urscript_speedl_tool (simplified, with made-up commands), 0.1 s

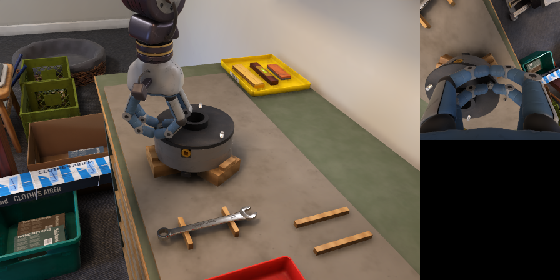R -82 378 579, -1 100 0, -99 -1 17, 0, tips 19 -7 131, 18 6 130, -18 12 131, -18 -12 131. Base. Camera 483, 2 56 83, 100 -4 0

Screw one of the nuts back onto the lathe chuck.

speedl(in_tool([-0.006, 0.036, -0.003, 0.00, -0.01, 2.16]), a=5)
rq_move(255)
set_thumb([0.000, 0.000, 0.000])
set_index([0.000, 0.000, 0.000])
set_middle([0.000, 0.000, 0.000])
set_ring([0.000, 0.000, 0.000])
set_base([0.000, 0.000, 0.00])
